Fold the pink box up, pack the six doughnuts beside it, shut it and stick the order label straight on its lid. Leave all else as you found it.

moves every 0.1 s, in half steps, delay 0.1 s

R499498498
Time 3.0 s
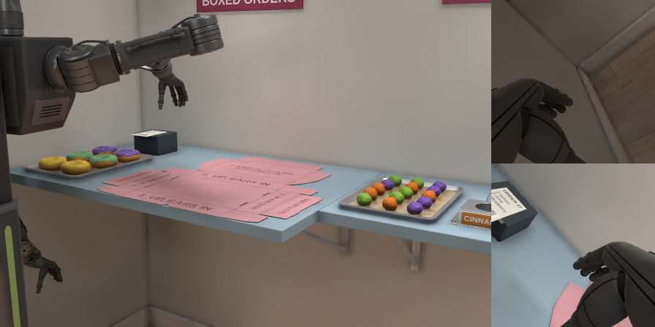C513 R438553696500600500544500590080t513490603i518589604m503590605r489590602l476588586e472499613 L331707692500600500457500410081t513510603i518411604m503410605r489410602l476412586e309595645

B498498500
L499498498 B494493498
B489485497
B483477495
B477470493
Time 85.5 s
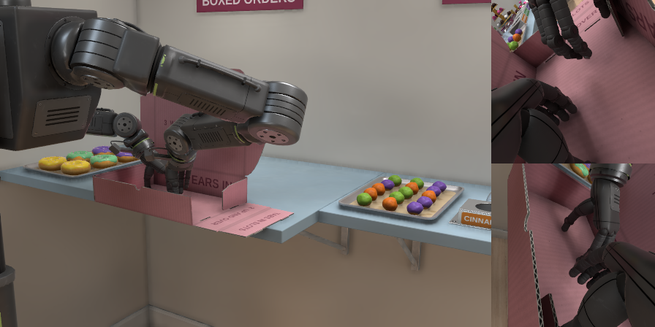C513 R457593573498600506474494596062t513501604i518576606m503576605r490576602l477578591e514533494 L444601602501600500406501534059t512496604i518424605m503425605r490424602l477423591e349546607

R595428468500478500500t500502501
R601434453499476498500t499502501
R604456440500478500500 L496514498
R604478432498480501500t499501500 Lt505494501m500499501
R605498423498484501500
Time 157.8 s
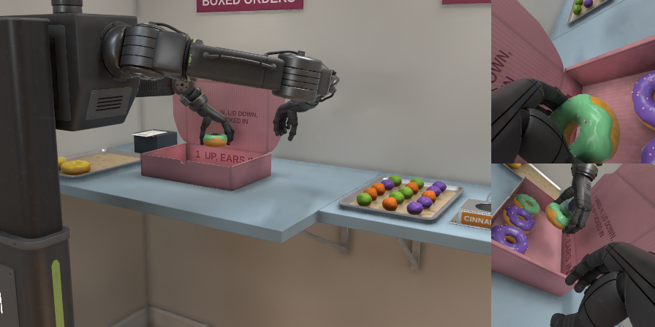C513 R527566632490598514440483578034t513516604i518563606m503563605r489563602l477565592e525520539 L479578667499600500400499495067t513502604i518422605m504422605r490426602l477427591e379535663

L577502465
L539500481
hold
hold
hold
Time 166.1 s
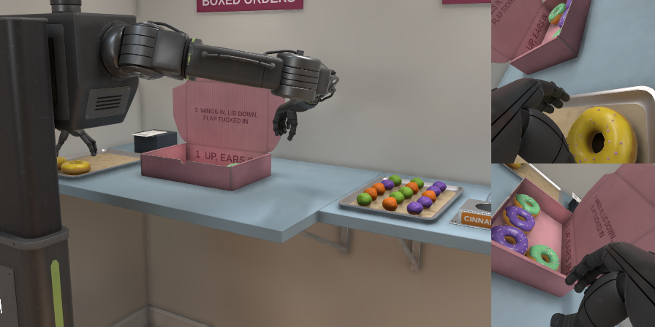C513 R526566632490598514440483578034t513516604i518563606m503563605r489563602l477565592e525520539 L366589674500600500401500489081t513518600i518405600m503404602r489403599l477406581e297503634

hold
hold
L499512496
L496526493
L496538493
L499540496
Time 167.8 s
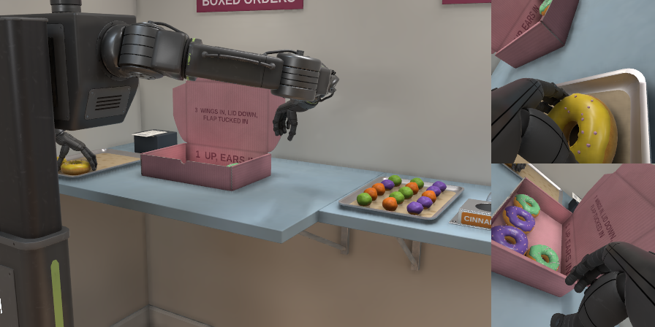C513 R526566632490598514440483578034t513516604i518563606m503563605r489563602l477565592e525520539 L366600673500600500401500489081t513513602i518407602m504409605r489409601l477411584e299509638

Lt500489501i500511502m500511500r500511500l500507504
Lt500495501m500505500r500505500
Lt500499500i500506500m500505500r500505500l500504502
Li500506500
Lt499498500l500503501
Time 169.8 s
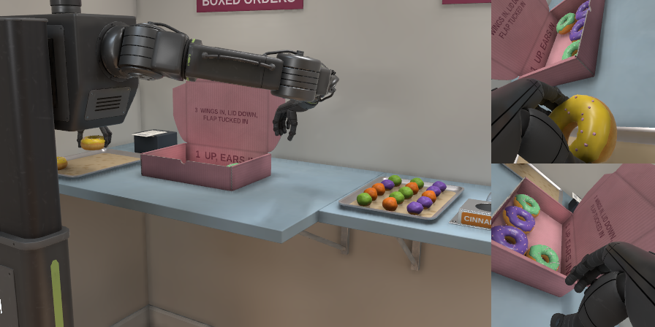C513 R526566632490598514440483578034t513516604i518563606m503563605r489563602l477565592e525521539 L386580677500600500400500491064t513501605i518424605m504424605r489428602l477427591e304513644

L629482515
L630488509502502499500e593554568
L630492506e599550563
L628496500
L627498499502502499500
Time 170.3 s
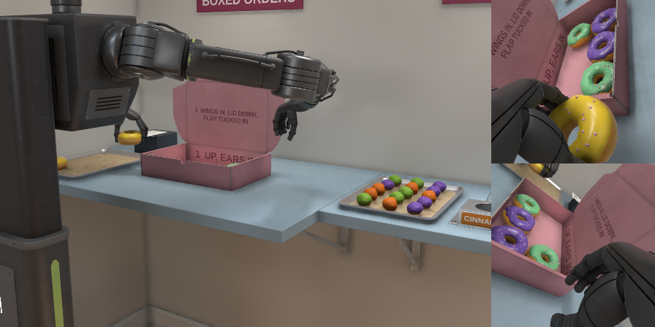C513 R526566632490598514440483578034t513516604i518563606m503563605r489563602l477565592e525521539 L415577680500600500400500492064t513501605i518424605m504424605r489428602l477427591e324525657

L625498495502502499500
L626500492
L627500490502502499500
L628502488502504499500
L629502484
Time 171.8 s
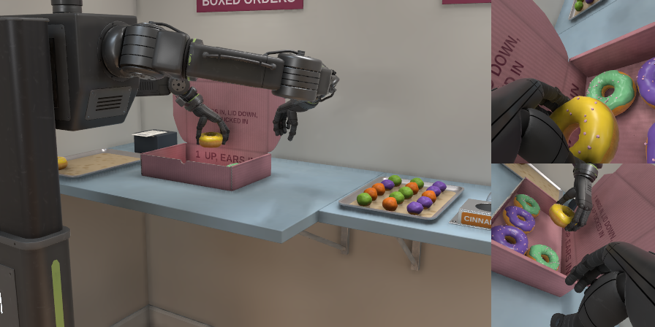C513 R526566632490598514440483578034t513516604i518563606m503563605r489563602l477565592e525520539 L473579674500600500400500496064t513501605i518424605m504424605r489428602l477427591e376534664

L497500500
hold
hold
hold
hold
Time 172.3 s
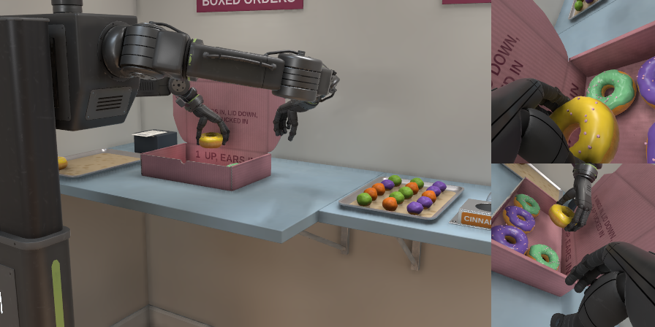C513 R527566632489598514440483578034t513516604i518563606m503563605r489563602l477565592e525520539 L473579674500600500400500496064t513501605i518424605m504424605r489428602l477427591e376534664

hold
hold
hold
hold
hold
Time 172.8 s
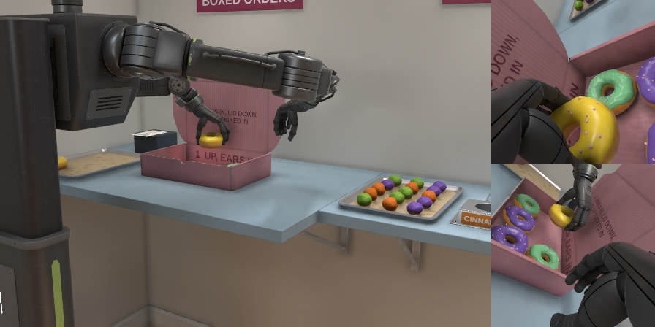C513 R527566632489598514440483578034t513516604i518563606m503563605r489563602l477565592e525520539 L473579674500600500400500496064t513501605i518424605m504424605r489428602l477427591e376534664

hold
hold
L500526500
L503554500
L505576503
L504578505
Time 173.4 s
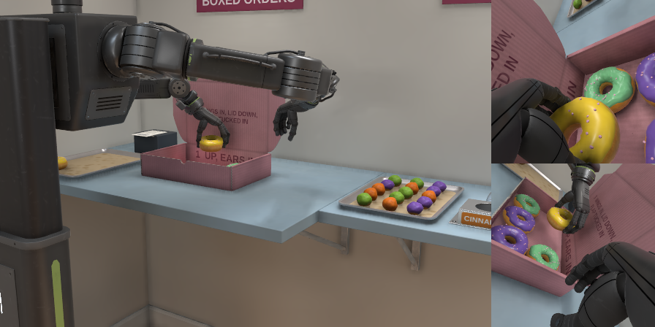C513 R527566632489598514440483578034t513516604i518563606m503563605r489563602l477565592e525520539 L474583674500600500400500496064t513501605i518424605m504424605r489428602l477427591e377536663

L501572504
L497564500
L496548498
L497532500
L497516500
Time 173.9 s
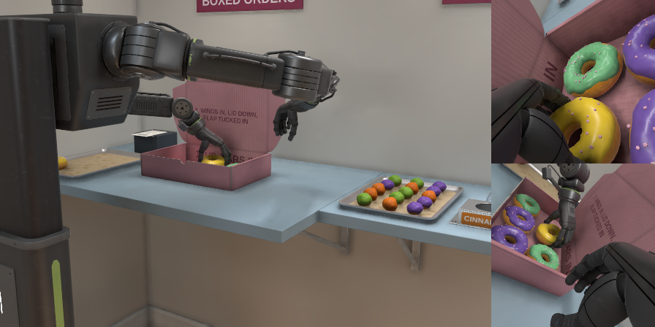C513 R527566632489598514440483578034t513516604i518563606m503563605r489563602l477565592e525520539 L474599675500600500400500496064t513501605i518424605m504424605r489428602l477427591e379543659

hold
hold
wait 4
L496496498
hold
hold
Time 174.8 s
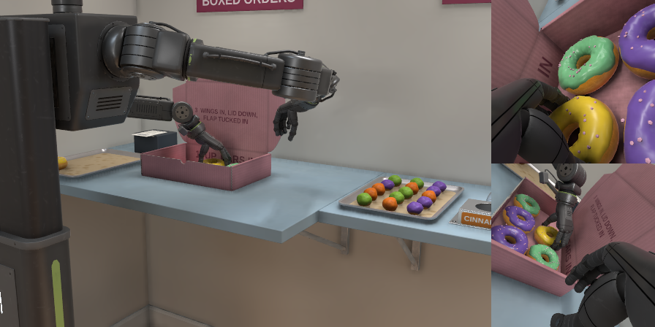C513 R527566632489598514440482578034t513516604i518563606m503563605r489563602l477565592e525520539 L474600675500600500400500496064t513501605i518424605m504424605r489428602l477427591e379544658

hold
L499498498
hold
Lr500501500
L497498497t500501500i500496500m500495500r500494500l500494498
L495498497t500511498i500486498m500486498r500485498l500486495
L493498495t500515495i500482495m500481496r500481498l500482492
L493498495t500513495i500485495m500485496r500481496
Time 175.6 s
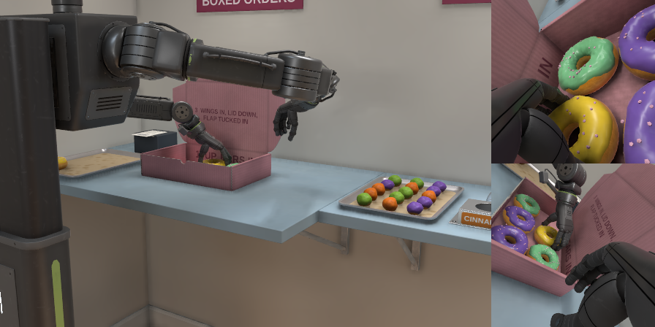C513 R527566632489598514440482578034t513516604i518563606m503563605r489563602l477565592e525520539 L474600675500600500400500496075t513505604i518418605m503418605r489421602l477421590e379544658

L496496495t500509496m500492498
L497494497t500503499i500497499r500495498l500496497
L497482497
L496466498i500501501r500501500
L496432498t500499500i500501500l499498499e494468518
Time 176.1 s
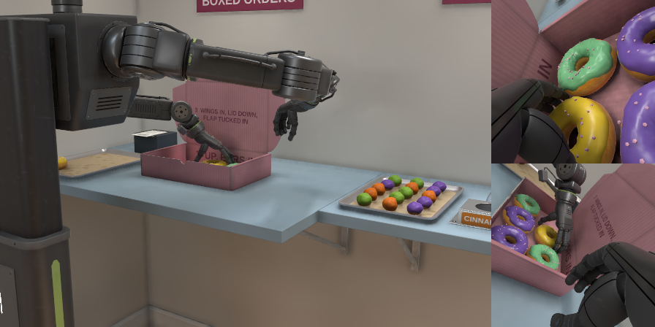C513 R527566632489598514440482578034t513516604i518563606m503563605r489563602l477565592e525520539 L474599674500600500400500496081t513518600i518403600m503403602r489403598l477407582e379544659

L494408499i500501500e491458523
L489402499e485456523
L476418499e477466519
L450446500e454476517
L426468502498498501500
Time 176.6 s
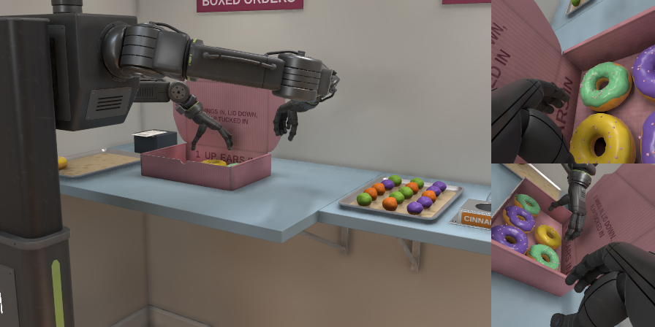C513 R527566632489598514440482578034t513516604i518563606m503563605r489563602l477565592e525520539 L472581674500600501400500496081t513517600i518405600m503403602r489404598l476406581e373535664

L397484505
L377488506500496500500
L365492506
L360494507500496500500
L361498508
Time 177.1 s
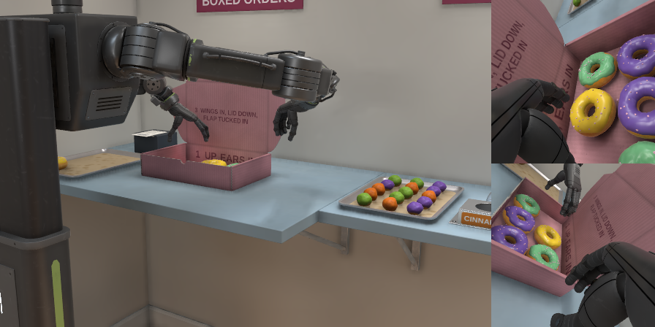C513 R527566632489598514440482578034t513516604i518563606m503563605r489563602l477565592e525520539 L452578675501600501400501494081t513517600i518405600m503403602r489404598l476406581e354533665

L361498508498498501500
L360498510498498501500
L360498510
L360500513498498501500
L361502511498498501500
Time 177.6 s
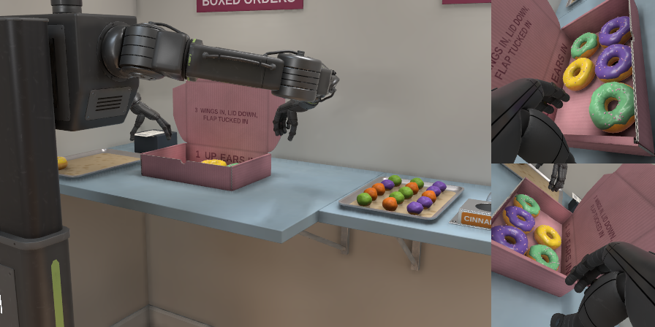C513 R526566632489598514440482578034t513516604i518563606m503563605r489563602l477565592e525520539 L419577678501600501400501492081t513517600i518405600m503403602r489404598l476406581e322525656

L362504513
L361504514498498501500
L362506516
L362508516500498500500
L364512514
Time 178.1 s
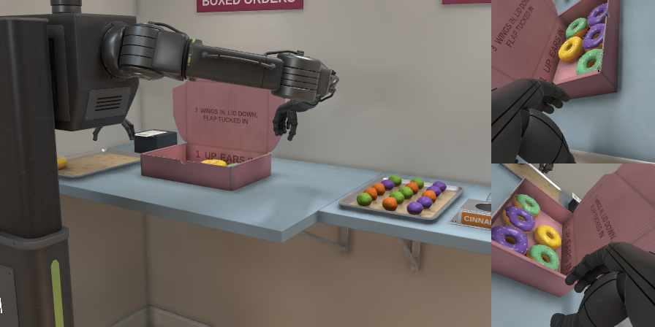C513 R526566632489598514440483578034t513516604i518563606m503563605r489563602l477565592e525521539 L390578681500600500400500491081t513517600i518405600m503403602r489404598l476406581e304513643

L365514516
L368516516500498503500
L375518515
L384520513
L395526512500500500500
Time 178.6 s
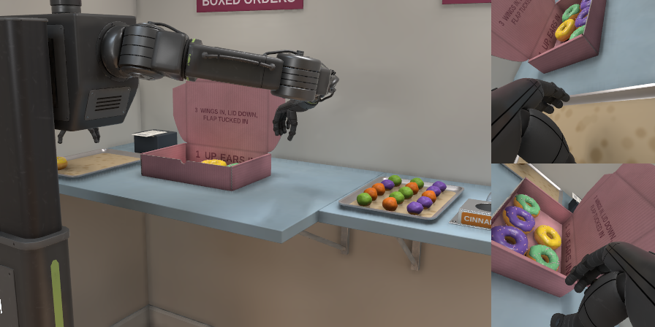C513 R526566632489598514440483578034t513516604i518563606m503563605r489563602l477565592e525521539 L361581685500600500401500489081t513517600i518405600m503403602r489404598l476406581e297502634

L407536510
L424544509
L451534504
L477518501
hold
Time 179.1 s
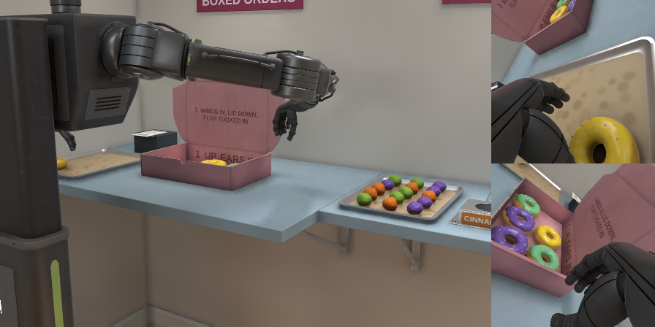C513 R526566632490598514440483578034t513516604i518563606m503563605r489563602l477565592e525521539 L345589688501600500401501489081t513517600i518405600m503403602r489404598l476406581e296503633

hold
hold
hold
hold
L503498497
hold
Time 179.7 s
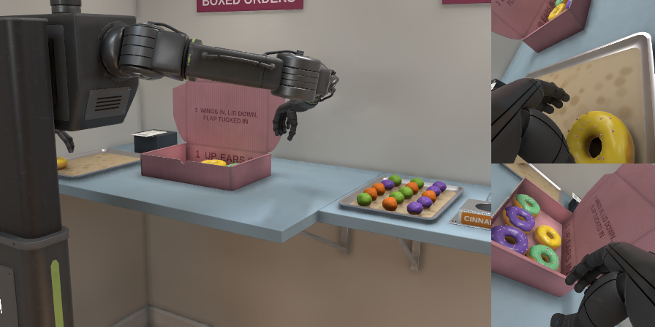C513 R526566632490598514440483578034t513516604i518563606m503563605r489563602l477565592e525521539 L344589688500600500401500489081t513517600i518405600m503403602r489404598l476406581e296503633

hold
hold
L499502498
L496512501
L493524501
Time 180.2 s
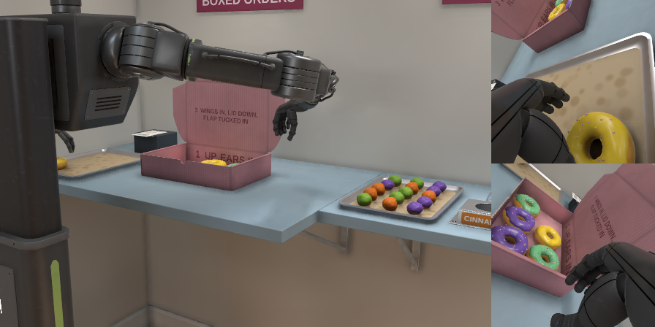C513 R526566632490598514440483578034t513516604i518563606m503563605r489563602l477565592e525521539 L344590688500600500401500490081t513517600i518405600m503403602r489404598l476406581e296503633

L493534501
L494540499
L499542498
L500540497
L500528497
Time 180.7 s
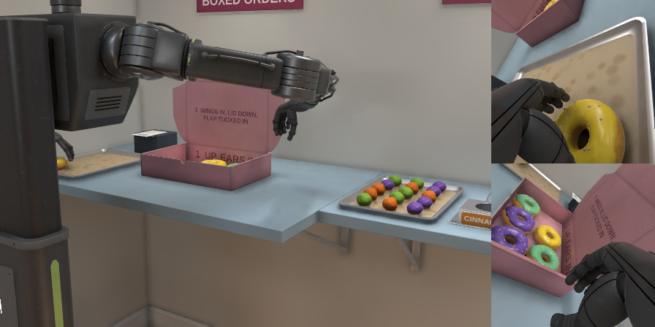C513 R526566632490598514440483578034t513516604i518563606m503563605r489563602l477565592e525521539 L343598688500600500401500490081t513517600i518405600m503403602r489404598l476406581e298507636

hold
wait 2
Lt500498501i500502501m500504502r500502501l500502501
Lt500493504i500507504m500509503r500508504l500507505
Lt499489505i500510505m500513503r500511504l501510506
Lt500490504i500511504m500512502r500511502l501509506
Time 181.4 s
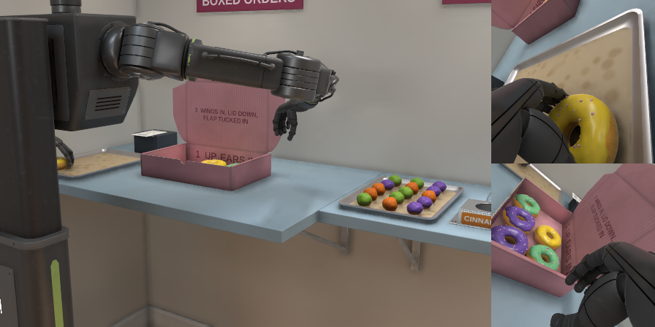C513 R526566632490598514440483578034t513516604i518563606m503563605r489563602l477565592e525521539 L344600688500600500401500490081t513515601i518406602m503407604r489406600l476408583e298508637

Lt500488502i500511502m500510501r500511501l501508504
Li500507501m500505500r500505500
Li500506500m500505500r500505500l500503502
Lt500501500i500506500m500505500r500504500l500503502
Lt500501500
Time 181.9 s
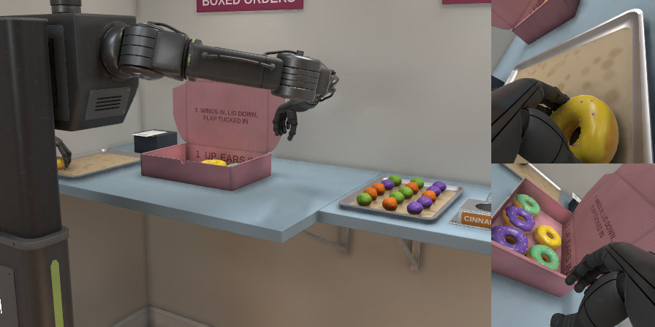C513 R526566632490598514440483578034t513516604i518563606m503563605r489563602l477565592e525521539 L344600688500600500401500490073t513504604i518418605m504419605r489420602l477419589e298508637

Lt500493501i500502501m500501500r500504500l500504502
L500494497i500501501
L499478498
L499458498t500493501
L500434497
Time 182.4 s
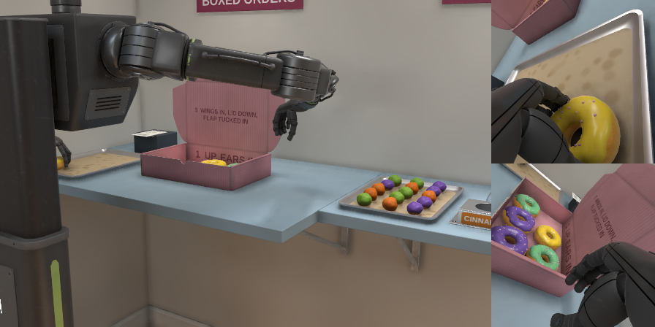C513 R526566632490598514440483578034t513516604i518563606m503563605r489563602l477565592e525521539 L343598688500600500401500490071t513503604i517419605m504421605r489424602l477425592e298507636

L506422495
L523428494e486480477
L546444490
L578458487
L601466484
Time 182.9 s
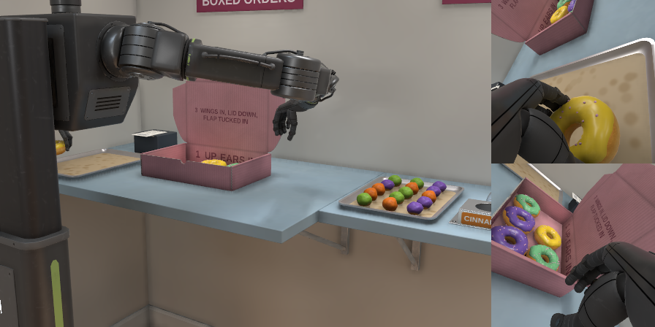C513 R526566632490598514440483578034t513516604i518563606m503563605r489563602l477565592e525520539 L347585688500600500401500490071t513503604i517419605m504421605r489424602l477425592e295502632

L621470480
L631476477500502500500
L635480478
L637482480
L638484482
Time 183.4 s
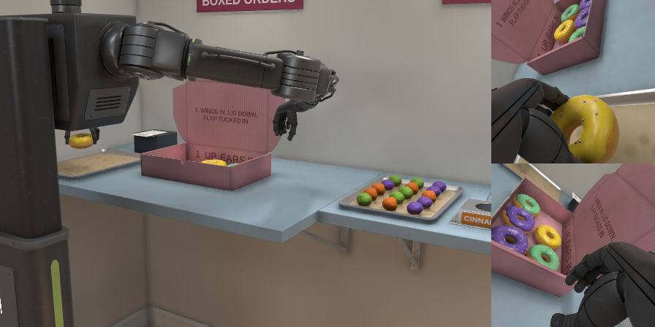C513 R526566632490598514440483578034t513516604i518563606m503563605r489563602l477565592e525520539 L372580684499600500400499490071t513503604i517419605m504421605r489424602l477425592e299507638

L638486482
L638490484500502497500
L638492487
L637494493
L635496497
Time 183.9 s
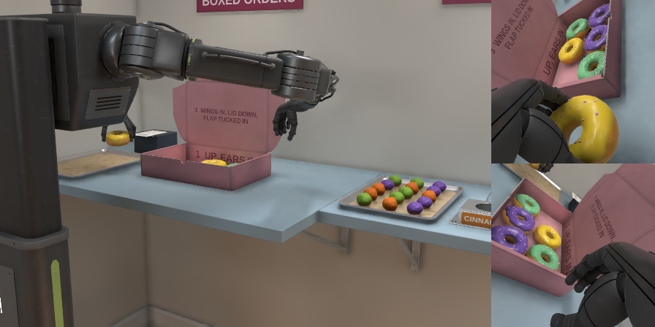C513 R526566632490598514440483578034t513516604i518563606m503563605r489563602l477565592e525520539 L402577680500600500400500491070t513503604i517419605m504421605r489424602l477425592e312520650

L633496504502502499500e611546556
L633498509e620538551
L632500515502504499500e628530545
L633502519500504500500
L634506524502506499500
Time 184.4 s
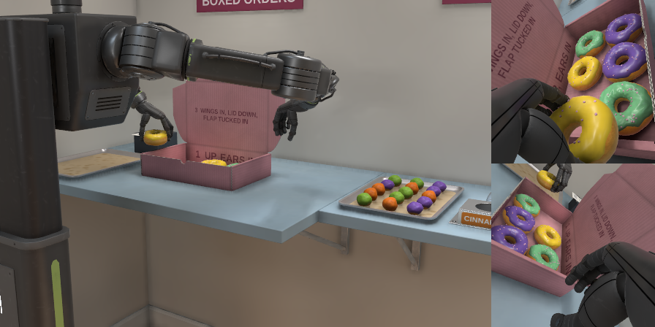C513 R526566632490598514440483578034t513516604i518563606m503563605r489563602l477565592e525520539 L431577682500600500400500493070t513503604i517419605m504421605r489424602l477425592e336530662

L625506526
L588506518502504499500
hold
hold
hold
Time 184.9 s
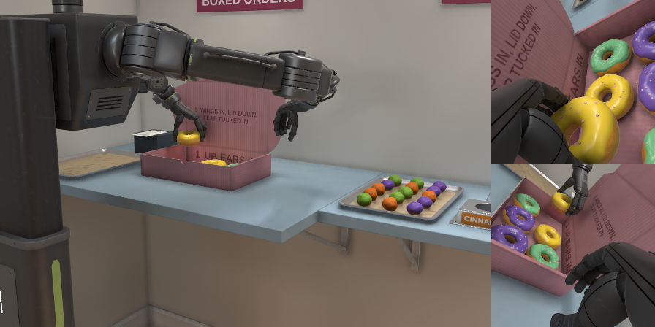C513 R527566632489598514440483578034t513516604i518563606m503563605r489563602l477565592e525520539 L455578686500600499400500496070t513503604i517419605m504421605r489424602l477425592e360534665

hold
hold
hold
L498500501
L496500501
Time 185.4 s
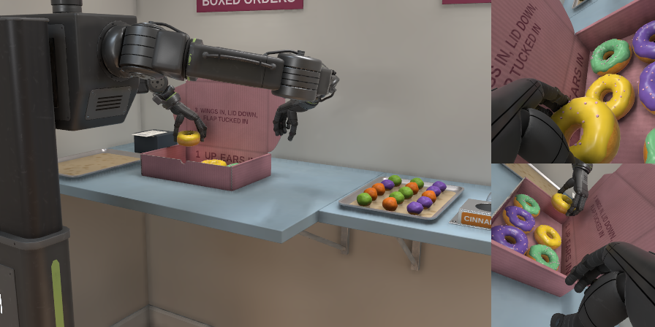C513 R527566632489598514440483578034t513516604i518563606m503563605r489563602l477565592e525520539 L454578686500600500400500496070t513503604i517419605m504421605r489424602l477425592e360534665

hold
hold
hold
hold
hold
hold
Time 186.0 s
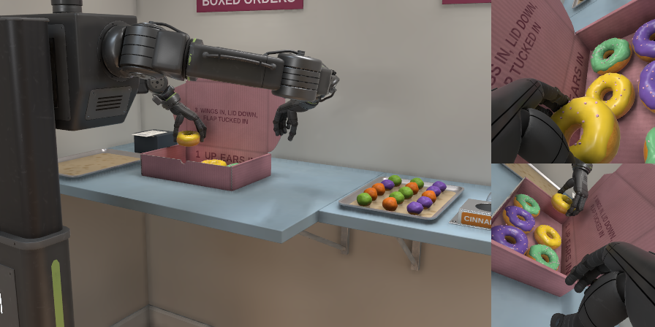C513 R527566632489598514440483578034t513516604i518563606m503563605r489563602l477565592e525520539 L454579686500600500400500496070t513503604i517419605m504421605r489424602l477425592e359534665

hold
hold
hold
hold
L499526506
L499554511
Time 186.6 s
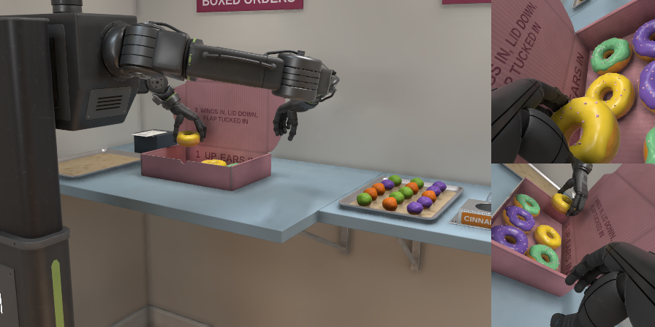C513 R527566632489598514440483578034t513516604i518563606m503563605r489563602l477565592e525520539 L454579687500600500400500496070t513503604i517419605m504421605r489424602l477425592e360534665

L496576514
L493578514
L494574508
L494564502
L496550498
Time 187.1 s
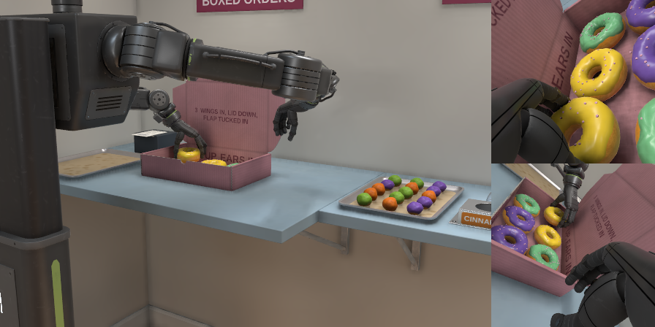C513 R527566632489598514440483578034t513516604i518563606m503563605r489563602l477565592e525520539 L454594689500600500400500496070t513503604i517419605m504421605r489424602l477425592e362540663

L497534497
L499518498
hold
hold
hold
